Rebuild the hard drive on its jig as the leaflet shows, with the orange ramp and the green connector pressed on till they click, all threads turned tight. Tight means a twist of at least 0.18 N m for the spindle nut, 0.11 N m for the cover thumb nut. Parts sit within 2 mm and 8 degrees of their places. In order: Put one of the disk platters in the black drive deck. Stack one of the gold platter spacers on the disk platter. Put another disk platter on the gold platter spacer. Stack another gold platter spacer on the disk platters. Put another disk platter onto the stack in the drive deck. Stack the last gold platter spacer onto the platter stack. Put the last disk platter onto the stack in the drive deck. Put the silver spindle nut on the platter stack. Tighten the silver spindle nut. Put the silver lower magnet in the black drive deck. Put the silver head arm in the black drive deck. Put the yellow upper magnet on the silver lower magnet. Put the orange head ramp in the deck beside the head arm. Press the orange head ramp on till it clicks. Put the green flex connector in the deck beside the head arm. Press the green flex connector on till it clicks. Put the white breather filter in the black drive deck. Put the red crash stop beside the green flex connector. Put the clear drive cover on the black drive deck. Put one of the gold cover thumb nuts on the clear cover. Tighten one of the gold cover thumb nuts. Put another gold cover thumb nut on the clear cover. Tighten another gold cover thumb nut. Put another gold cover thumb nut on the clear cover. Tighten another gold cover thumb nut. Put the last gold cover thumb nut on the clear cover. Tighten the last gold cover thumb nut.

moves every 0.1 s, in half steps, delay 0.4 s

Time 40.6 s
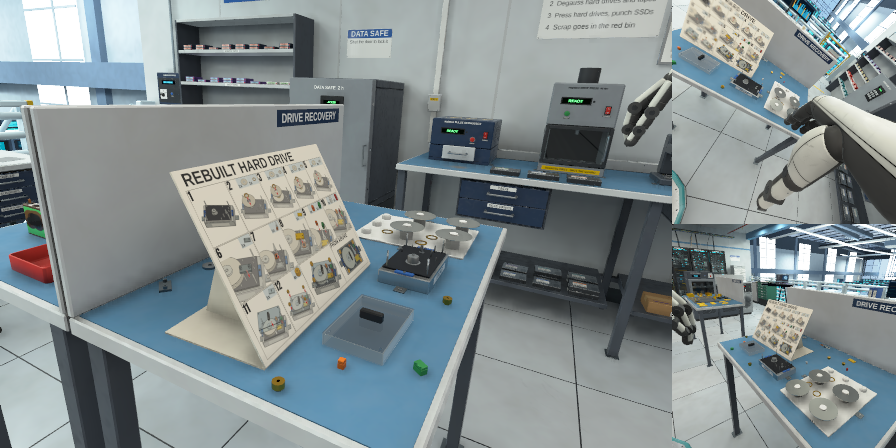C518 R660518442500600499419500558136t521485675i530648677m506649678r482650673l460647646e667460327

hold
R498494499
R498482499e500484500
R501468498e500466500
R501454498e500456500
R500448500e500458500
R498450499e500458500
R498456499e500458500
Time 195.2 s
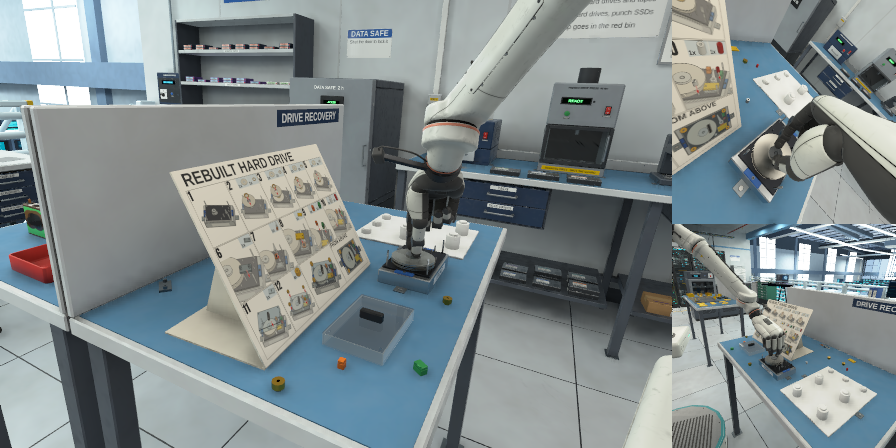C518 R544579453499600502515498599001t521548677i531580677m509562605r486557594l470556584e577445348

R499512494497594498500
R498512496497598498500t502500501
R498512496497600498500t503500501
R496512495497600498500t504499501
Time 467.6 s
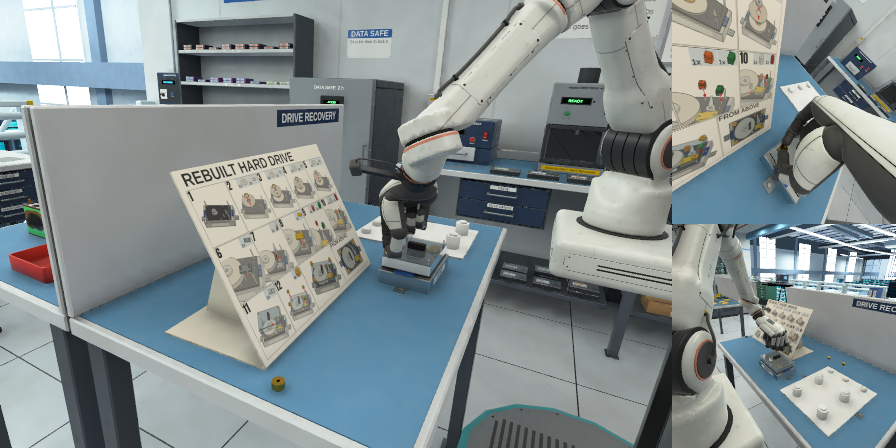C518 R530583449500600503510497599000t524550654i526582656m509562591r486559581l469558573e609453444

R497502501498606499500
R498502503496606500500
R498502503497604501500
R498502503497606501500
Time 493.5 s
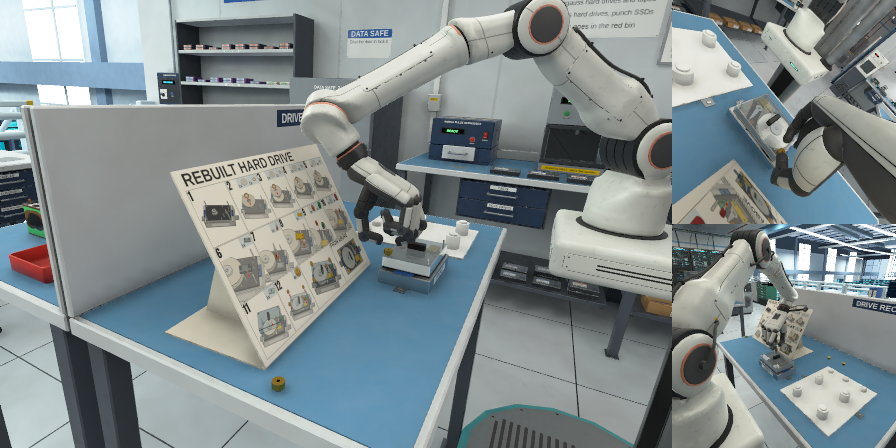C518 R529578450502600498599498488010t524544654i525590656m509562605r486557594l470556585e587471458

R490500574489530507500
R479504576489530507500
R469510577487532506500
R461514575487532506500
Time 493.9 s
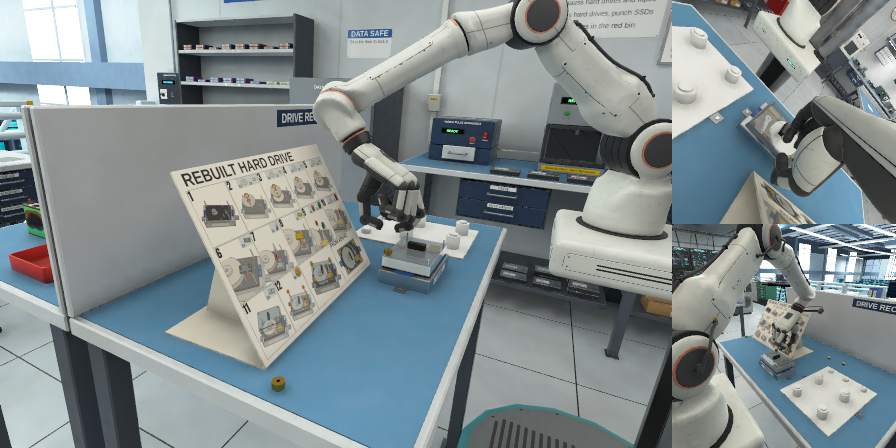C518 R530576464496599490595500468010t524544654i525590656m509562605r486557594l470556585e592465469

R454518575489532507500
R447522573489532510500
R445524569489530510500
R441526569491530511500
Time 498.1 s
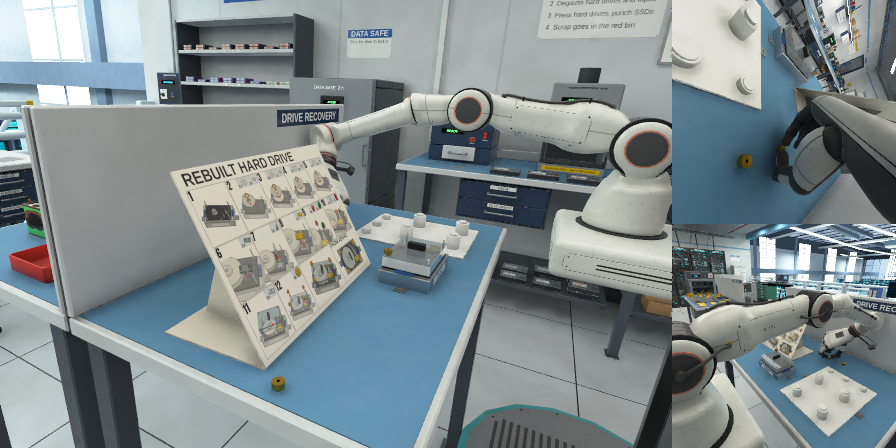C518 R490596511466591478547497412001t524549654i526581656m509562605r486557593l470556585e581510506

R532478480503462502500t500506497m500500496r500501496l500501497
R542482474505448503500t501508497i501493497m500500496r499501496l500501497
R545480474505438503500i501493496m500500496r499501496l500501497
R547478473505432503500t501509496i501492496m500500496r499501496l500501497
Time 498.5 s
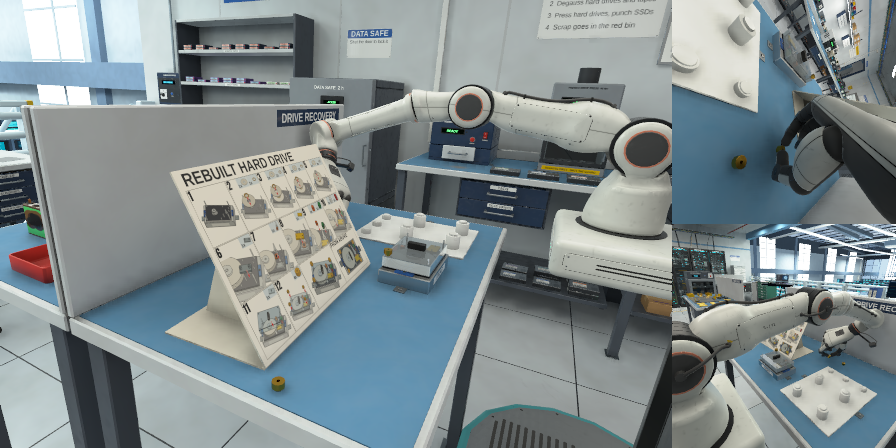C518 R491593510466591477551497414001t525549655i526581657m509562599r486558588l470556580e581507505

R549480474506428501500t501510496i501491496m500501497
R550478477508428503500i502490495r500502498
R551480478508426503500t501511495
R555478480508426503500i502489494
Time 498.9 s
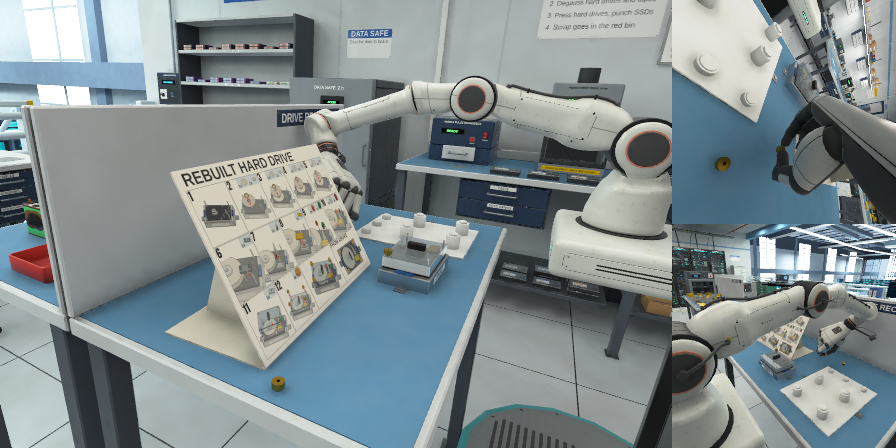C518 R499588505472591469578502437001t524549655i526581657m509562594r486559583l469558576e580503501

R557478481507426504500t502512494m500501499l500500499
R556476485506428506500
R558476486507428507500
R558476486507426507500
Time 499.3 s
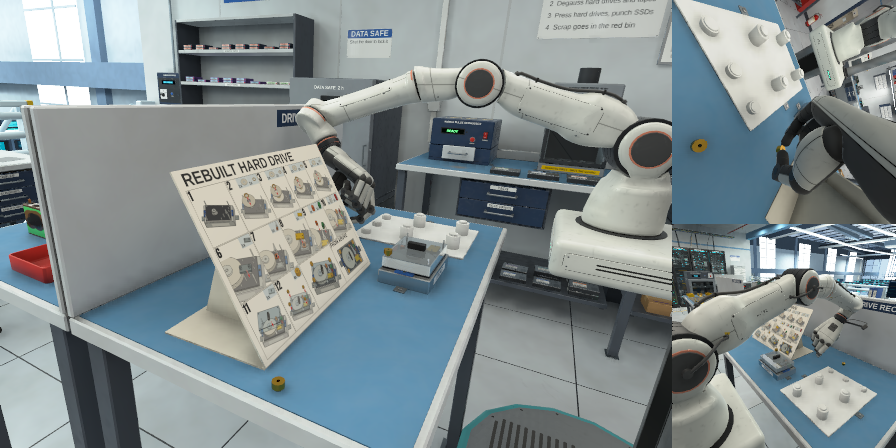C518 R511583500488592461599510493001t524550655i526581657m509563591r486560581l469559574e581489490

R555476483506426506500
R551478482504428505500
R549482478503430502500
R540486478506436499500i502488494m500500499r500501499l501501499
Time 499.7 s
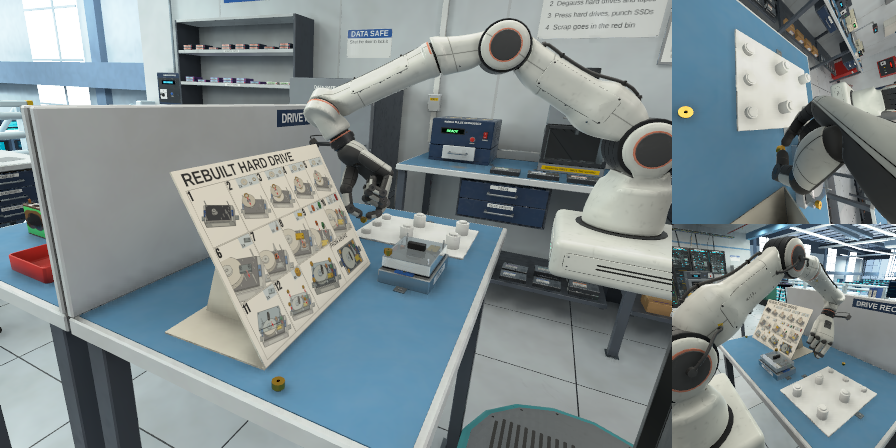C518 R522580497501593462591515539002t525550655i526581657m509564590r486560580l469559573e587474482

R530488479506446499500
R523492479507452497500
R520494475508450495500
R520496468510442495500
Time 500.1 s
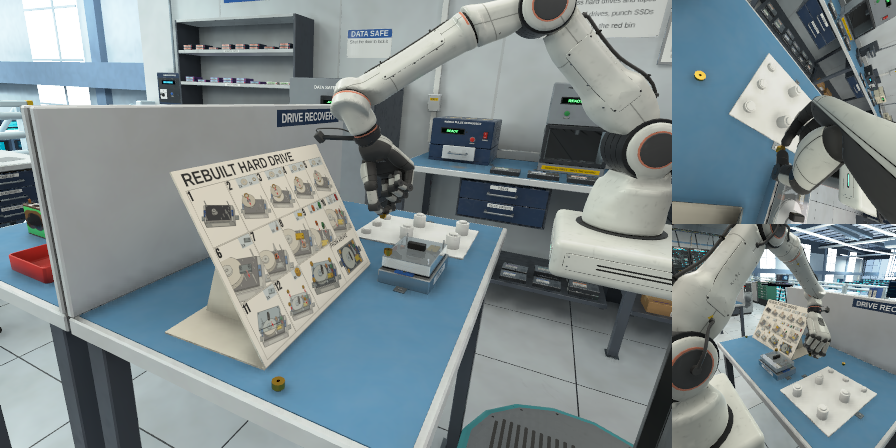C518 R533575494515594468557518581002t525550655i526581657m509564590r486560580l469559573e599458473

R519496462510436495500
R518498459513432494500
R518502459516432493500
R516506463515438495500
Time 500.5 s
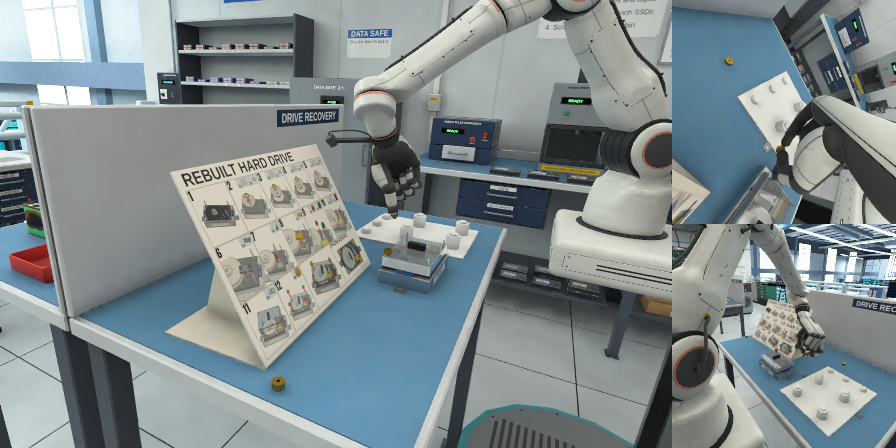C518 R539574489529594484515512598002t525549655i526581657m509564589r486561579l469560572e609450465

R513508468513448498500
R512510477510460499500
R509516485506476499500
R504514493502486501500
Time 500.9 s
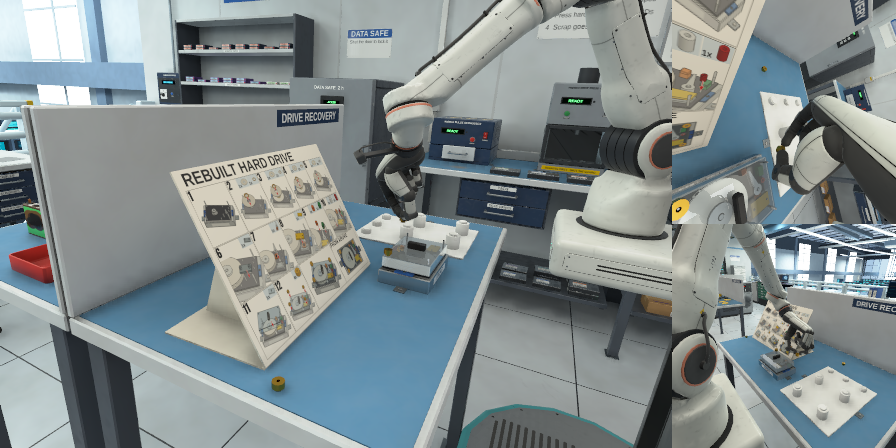C518 R543574483536593507470504595002t525549655i526581657m509564589r486561579l469560572e615446459

R503508499t500511495i502490495
Rt500507497i501493497
Rt500506497i501494497
hold
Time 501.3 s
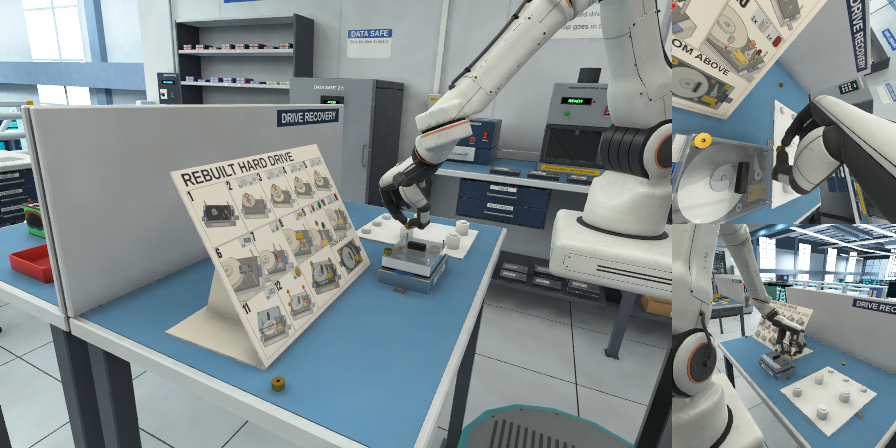C518 R545576478533591526442498582002t525549655i526581657m509564589r486561579l469560572e619444455

hold
hold
hold
hold
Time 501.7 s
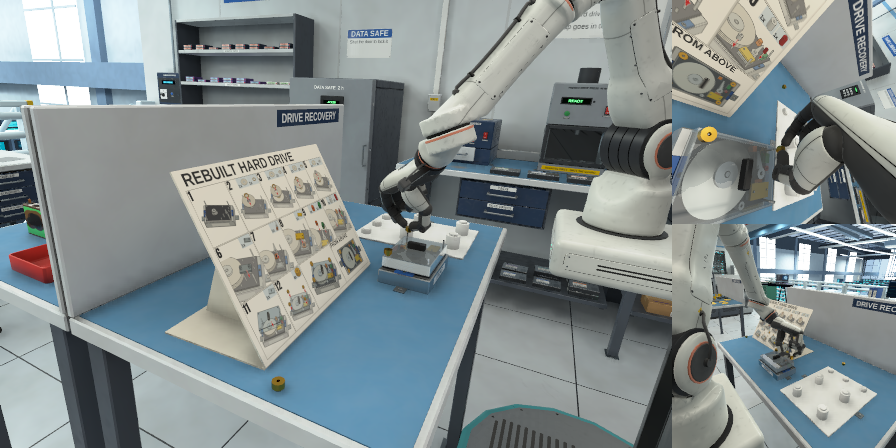C518 R545578478531591526440497580002t524549655i526581658m509564589r486561579l469560572e620444455

hold
R502498504
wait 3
R500500500506500501500
R499502502510500504500
Rt501507497
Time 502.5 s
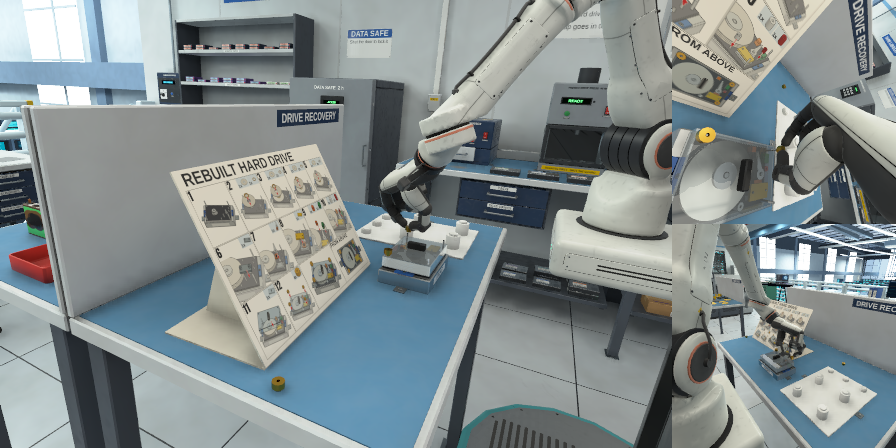C518 R545578478531591526441497580002t524549655i526581658m509564589r486561579l469560572e620444456

R502500501502500501500t501506497
R503500502
R502504501
R502506501
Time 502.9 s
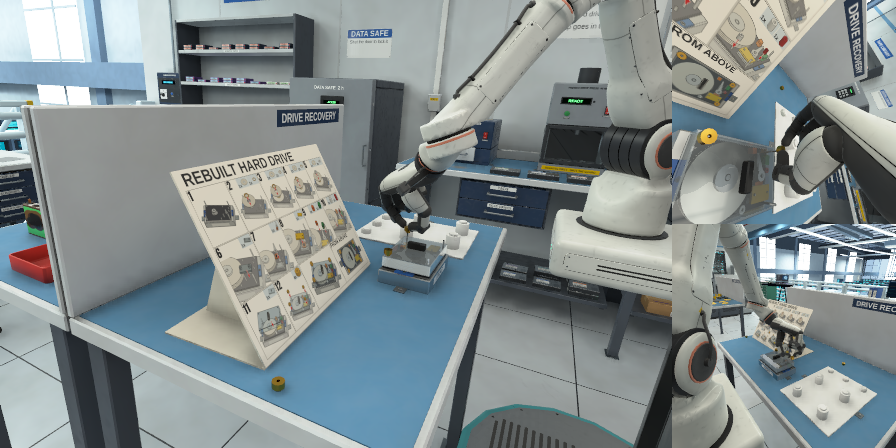C518 R544578478530591530441493580002t524549655i526581658m509564589r486561579l469560572e618445454

R502508501
R502508501
R502508501
hold
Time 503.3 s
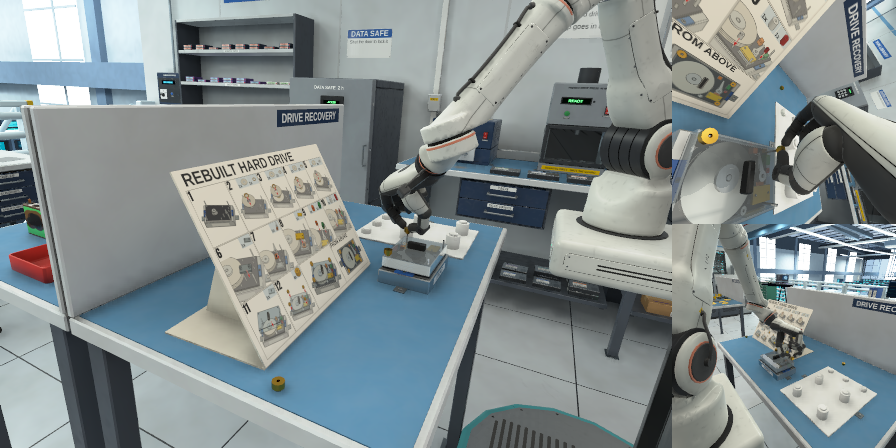C518 R544579478530591530441493580002t524549655i526581658m509564589r486561579l469560572e618445454

Rt501507497
Rt501508497i501493496
Rt501509496i501492496
Rt502510496i502490495
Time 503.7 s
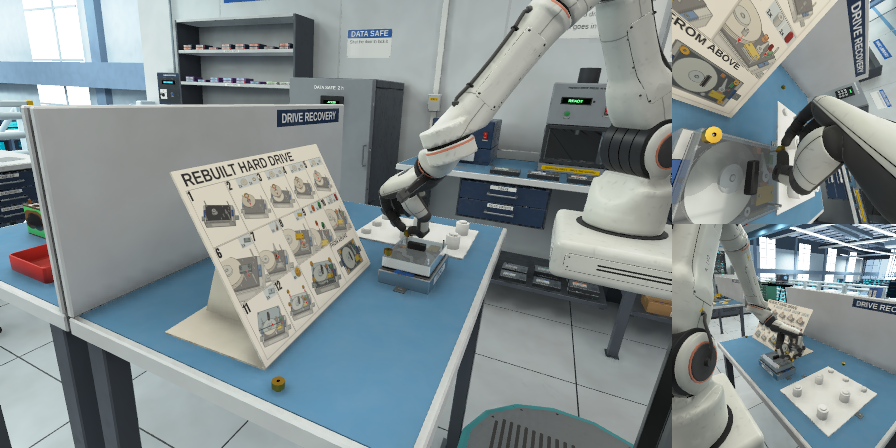C518 R544580478530590530441493580002t524549655i526581657m509564589r486561579l469560572e617446454

Rt502512495
Ri502488494
hold
R501500503500508500500
R500500504500548500500
R500500507500592500500
R500502507500612500500
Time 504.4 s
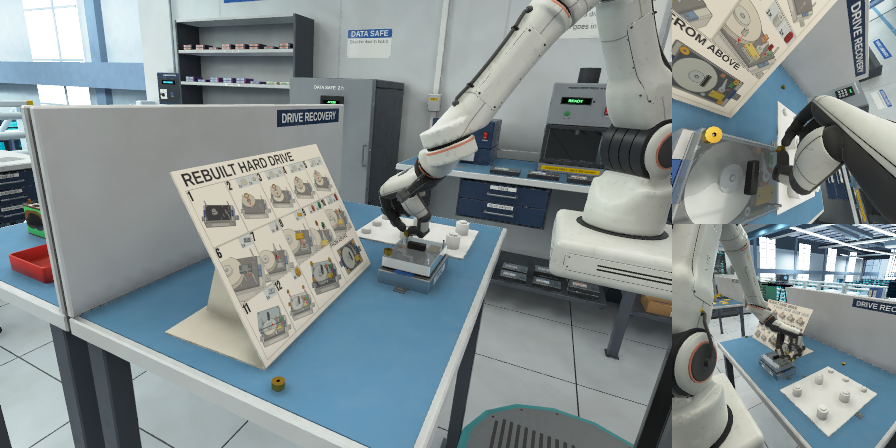C518 R544580478530591530441493580002t524549655i526581657m509564589r486561579l469560572e617446454

R501502506500608500500
R502500504498566499500
R502500501498526499500t503513494i502489494
hold
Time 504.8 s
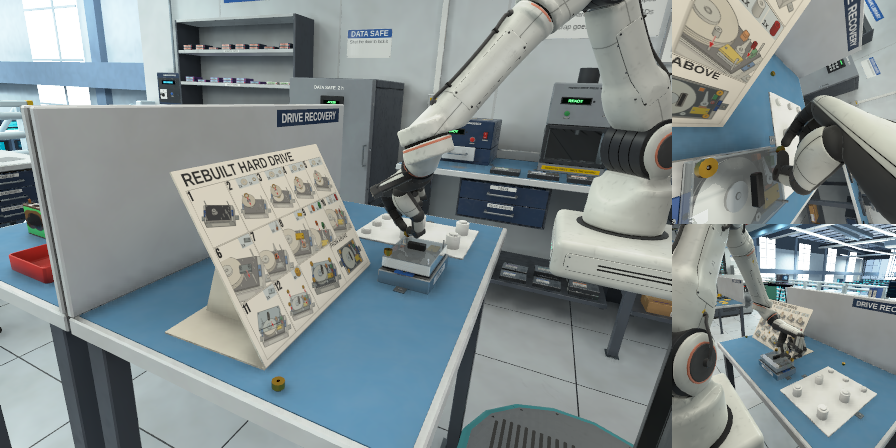C518 R545580478538591519472492596002t523549655i526580657m509564589r486561579l469560572e608451453

hold
Rt503510495i502492496
Rt501503499i501497499
Rt500499500i500501500
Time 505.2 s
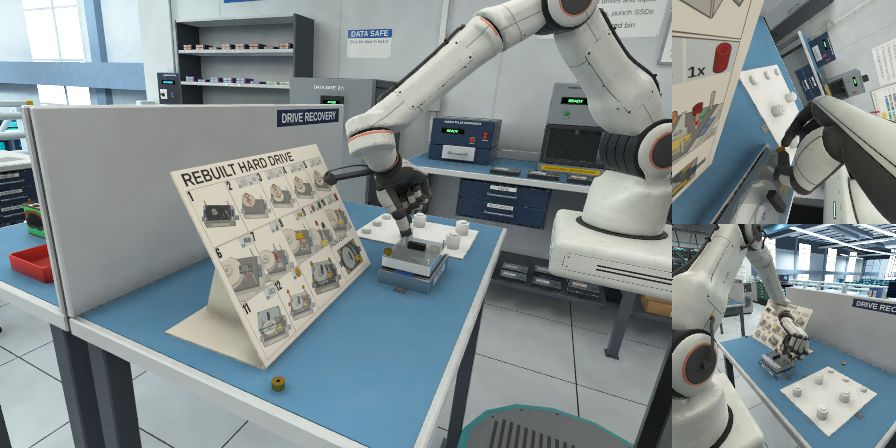C518 R545580478542591497524492597002t522549655i526580657m509564589r486561579l469560572e597460457

Rt500498500
Rt500497500i499502500
Rt500497500i500503500
Rt500496500i499507500m500499503r500499502l500499502
Rt501498500m500499508r500500505
Rt501500500i499503500m500497510r500498505l501497507
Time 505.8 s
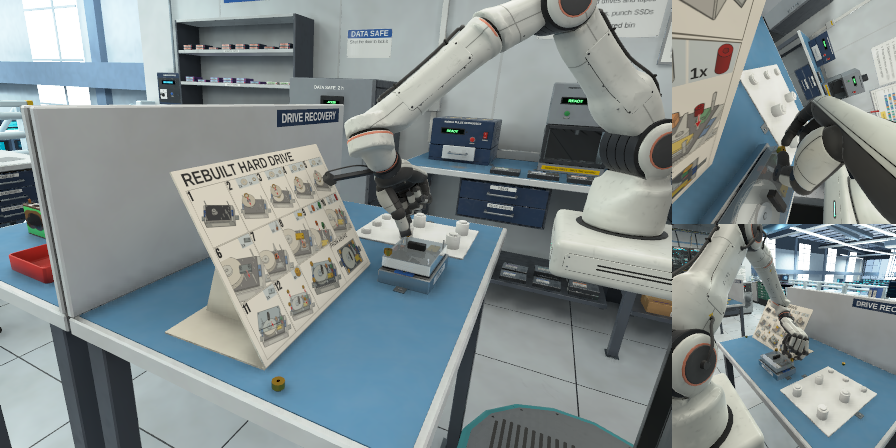C518 R545581478542591497524492597003t523548655i526581657m509564589r486561579l469560572e597460457

Ri500500499m500499510r500497509l501498504
Rt501501499m500500508l501498507
R503496502m500500503r499501505l501499506
R503492502m499500503r500500503l501499506
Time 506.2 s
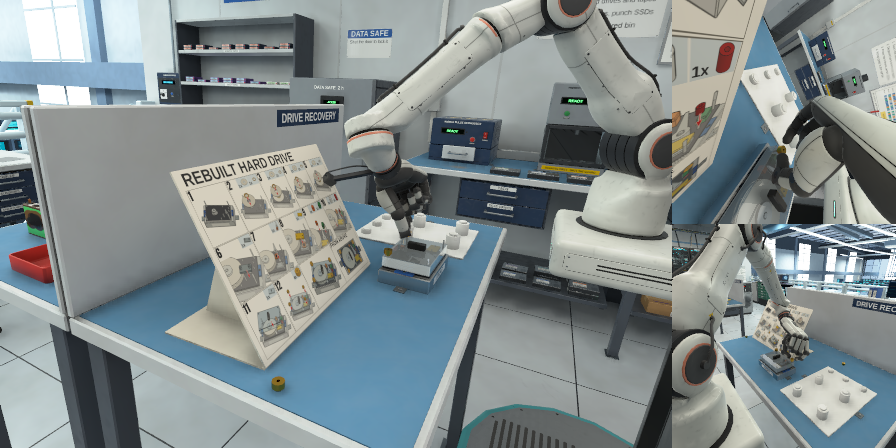C518 R545581478542591497524492597009t523544655i525588657m509563594r486561583l469558574e597460457

R502484501r500500503l500500503
R503480499501494503500r500499502l500500501
R506484499502470513500m500501501
R508494498500444526500r500499501
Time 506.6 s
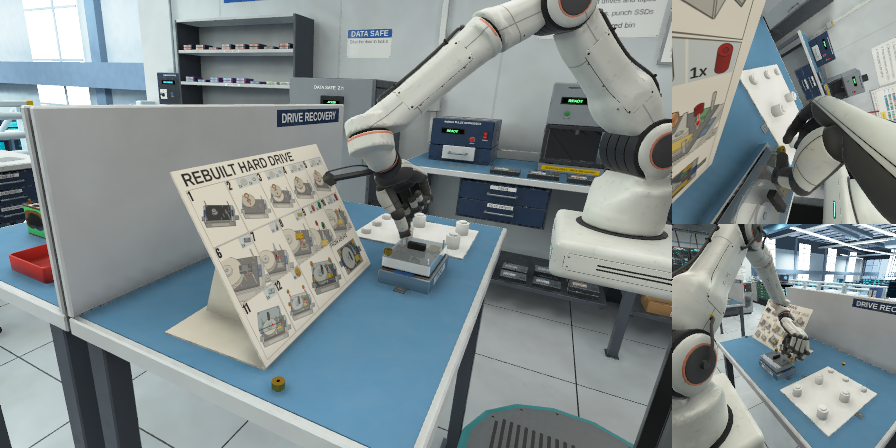C518 R545580478542591497523492597008t524546654i525588656m509561603r486559591l470556583e597460457

R509496496498430534500
R508498498493428534500
R507498500489428533500
R508500503485432528500
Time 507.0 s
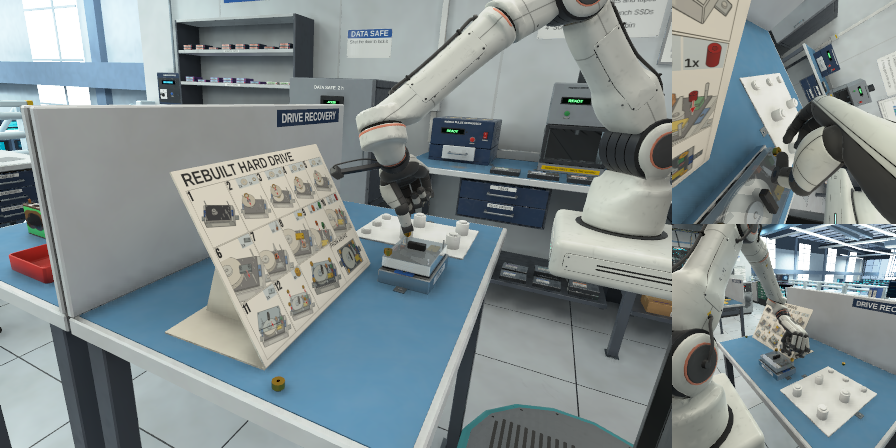C518 R545578478536593503509493599008t524546654i525588656m509561605r486558593l470555585e602456456

R508500503484438525500
R506506501487458518500
R507514500
R503518499
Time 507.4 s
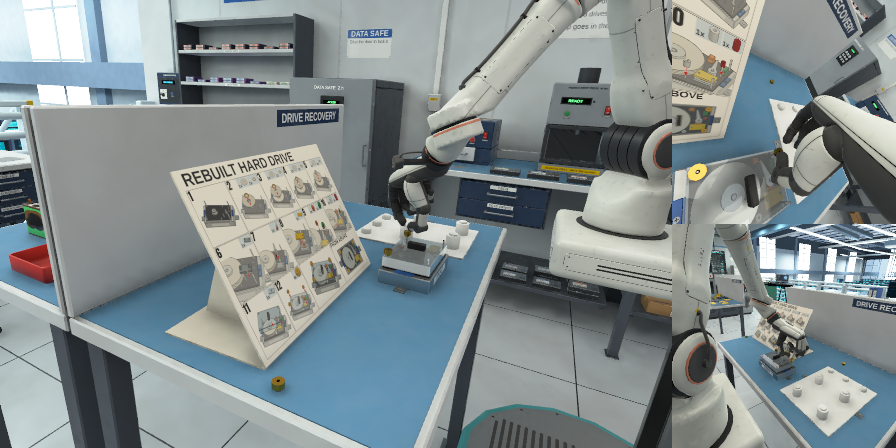C518 R544578478509599509457496590008t524546654i525588656m509562605r486557594l470555585e625441458

R500516500
R502510501
hold
hold
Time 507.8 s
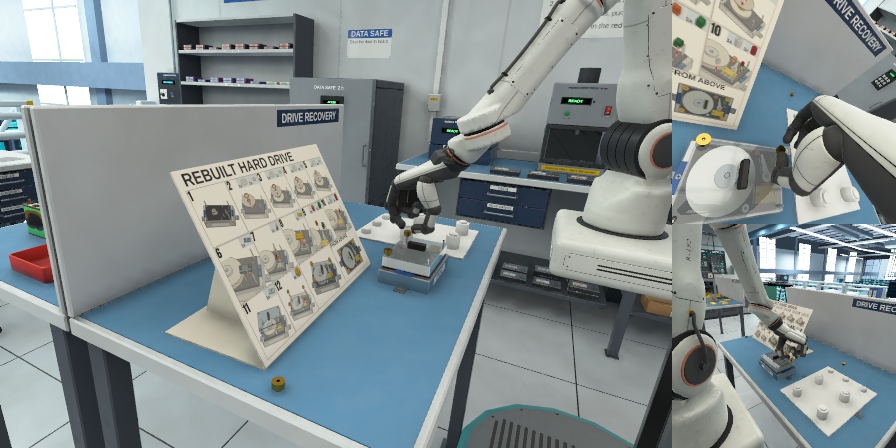C518 R545581478499600502437498577008t524546654i525588656m509562605r486557594l470555585e636437463

hold
hold
Rt500504500i500496500
Ri500495500
Rt500504500
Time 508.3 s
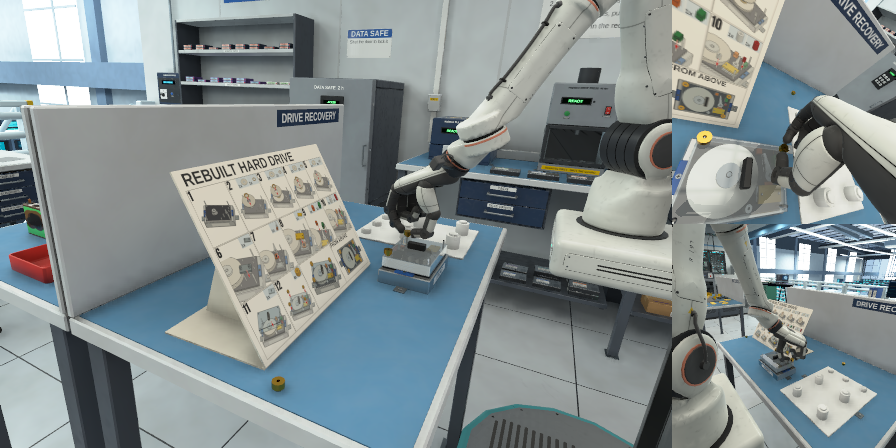C518 R545583478499600502437497577008t524546654i525588656m509562605r486557594l470555585e634438462

Rt500499500i500498499
Rt501507497i502492496m500500498r500501497l501500498
Rt502514493i503485492m500500495r500500496l501501496
R501498503500516500500t503518491i504482490r500500496
R501498503502556501500m500500495r500500496l501501496
R502498501502590501500t502519492i502483491m500500496r500500496l501501497
R501498498500604500500t502519491m500500496r500500496l501501497
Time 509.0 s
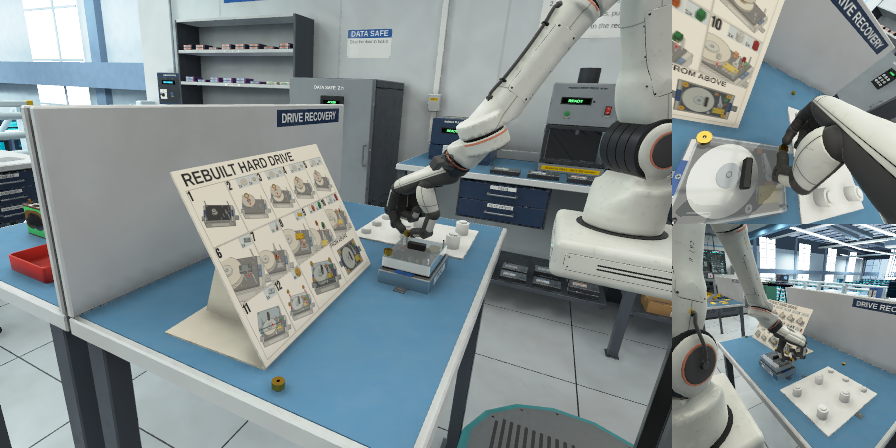C518 R545583478499600502437497578003t524549654i525585656m509562604r486557593l470555584e634438462

R500498500498606499500t503519491m500500496r500501496l500501497
R500500500498608499500m500500496r500501496l500500497
R500500500498606499500m500500496r500501496l500501497
R500500500498606499500m500501496r499501496l500501497
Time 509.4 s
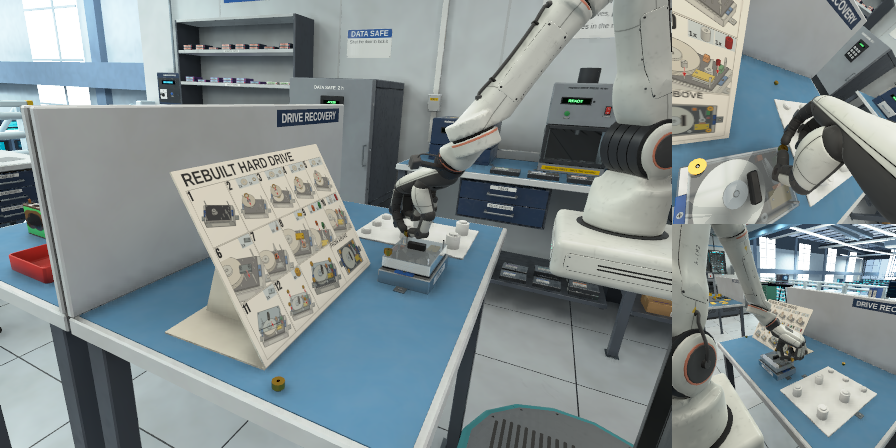C518 R545582478499600504479496598001t524550654i526582656m509562597r486557587l470557578e622443458

R499500502498606499500
R499500502498606499500m500502498r499502498l500501498
R499500502497606501500
R499500502497608501500
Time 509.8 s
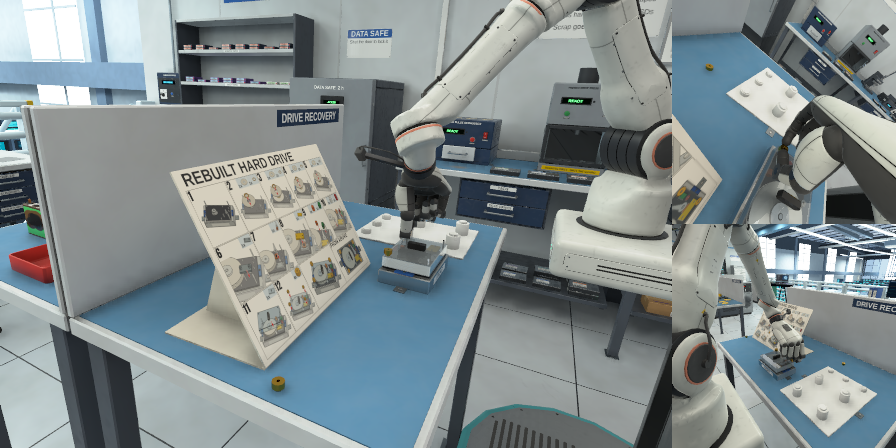C518 R545582477501600504547496588001t524550654i526582656m509562593r486558583l470558575e609450457

R498500503497608501500m500500499r500502499
R498500503497606501500
R500500504497590501500
R501500503499548502500
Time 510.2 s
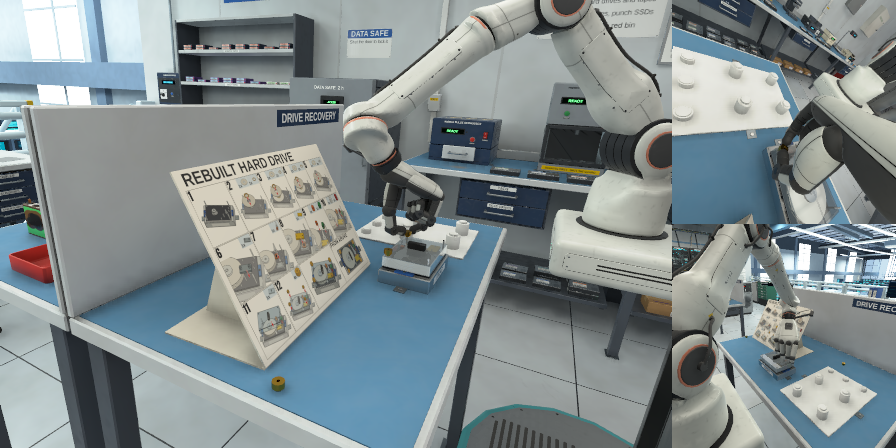C518 R544582477504600502598496518002t525550654i526583656m509564589r486560580l469559572e595461467

R501500503499514502500
hold
hold
hold
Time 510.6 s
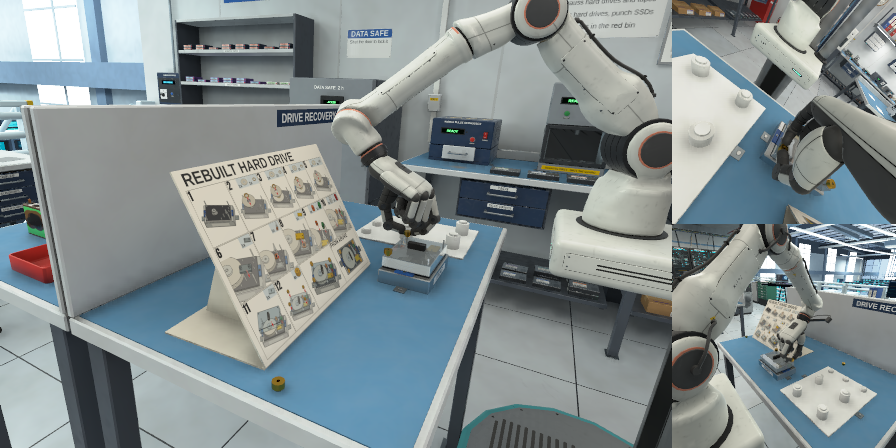C518 R544582477504600499589496454002t525550654i525583656m509564589r486561579l469559572e595463475

R502500504499496502500t501511495i502489495
R502500504499490502500t500502499i500498499
R503500502502478501500t500499500i500501500
R502500501502464501500t500498500i500501500
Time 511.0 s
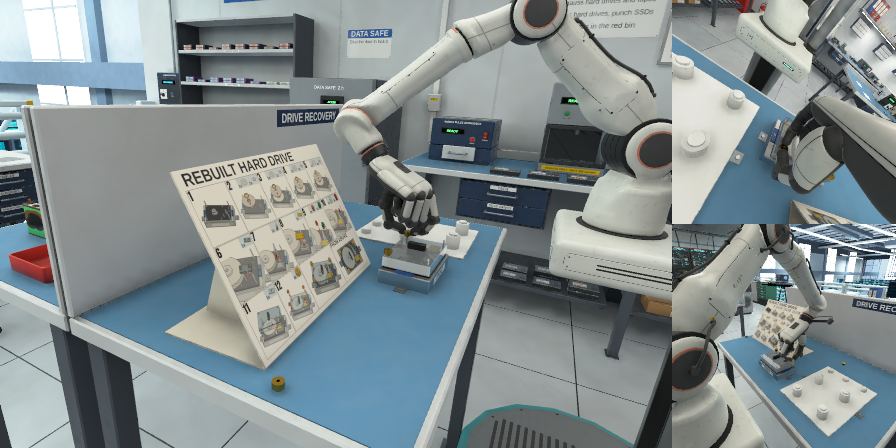C518 R544582477504600499586496448001t525550654i525583656m509564589r486561579l469559572e595462476

R503498499500438500500t500498500i500501500
R504498500500414500500t500497500i500502500
R504498500503402499500t500498500i500502499
R504498500503400499500
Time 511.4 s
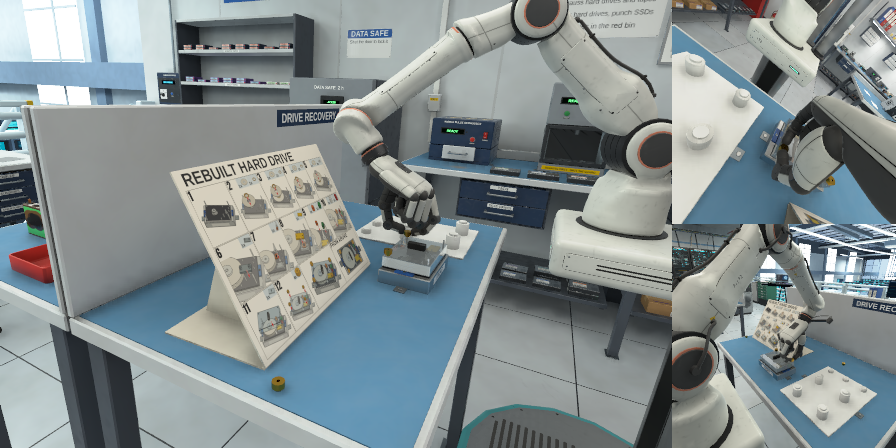C518 R544583477503600499591497459003t525549654i525584657m509564589r486561579l469559572e595462475

R504498500503402499500m500499504r500499502l500499502
R506498501503400499500m500499508r500495505l501496504
R506496501502400501500m500500510r500499507l500499506
R503496502502400501500i500500501m500500509r500499505l501499504
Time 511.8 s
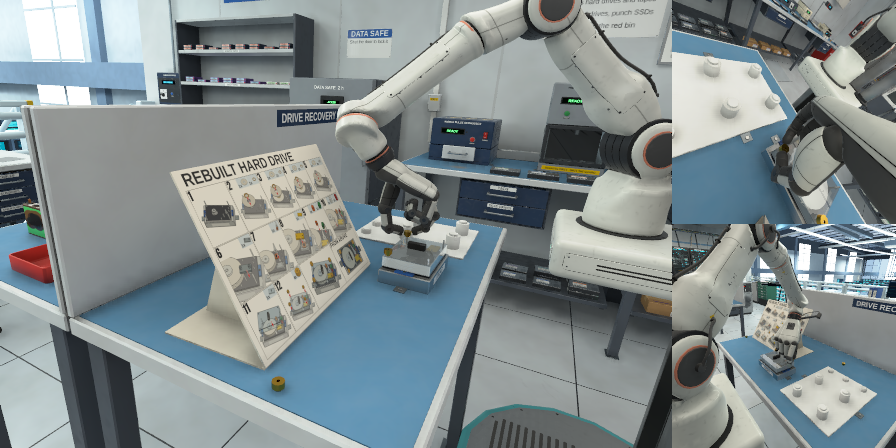C518 R544583477503600500595497530007t525547654i525587656m509564589r486561579l469559572e597460464

R503496502503398502500t500499501m500500503r500500503l500501505
R503498502503400502500t499499500m500500503r500500503
R503496502502402501500m500500503r500500503l500500502
R503496502502402501500r500500503l501500502
